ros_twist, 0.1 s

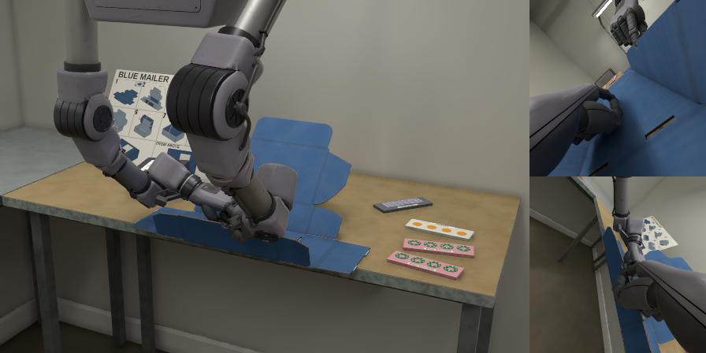R 119 -92 846, 26 -1 -97, 56 81 15, 0, tips 33 79 94, 26 109 122, 5 40 64, -11 37 58, -27 36 54. L 268 39 786, 10 -41 -91, -1 91 -41, 0, tips 32 -78 94, 26 -109 122, 5 -41 64, -11 -37 59, -27 -36 55. Base. Camera -983 -657 1415, 85 42 -32, 44 -90 1

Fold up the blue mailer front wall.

right_twist: {linear: {x: 0.087, y: 0.000, z: -0.005}, angular: {x: 0.00, y: 0.00, z: 0.00}}
right_gripper: {position: 0.000}
right_thumb: {thumb_x: 0.000, thumb_y: 0.000, thumb_z: 0.000}
right_index: {index_x: 0.002, index_y: 0.015, index_z: -0.006}
right_middle: {middle_x: 0.000, middle_y: 0.000, middle_z: 0.000}
right_ring: {ring_x: 0.000, ring_y: 0.000, ring_z: 0.000}
right_little: {little_x: 0.000, little_y: 0.000, little_z: 0.000}
left_twist: {linear: {x: 0.000, y: 0.000, z: 0.000}, angular: {x: 0.00, y: 0.00, z: 0.00}}
left_gripper: {position: 0.000}
left_thumb: {thumb_x: 0.000, thumb_y: 0.000, thumb_z: 0.000}
left_index: {index_x: 0.000, index_y: 0.000, index_z: 0.000}
left_middle: {middle_x: 0.000, middle_y: 0.000, middle_z: 0.000}
left_ring: {ring_x: 0.000, ring_y: 0.000, ring_z: 0.000}
left_little: {little_x: 0.000, little_y: 0.000, little_z: 0.000}
cmd_vel: {linear: {x: 0.000, y: 0.000}, angular: {z: 0.00}}
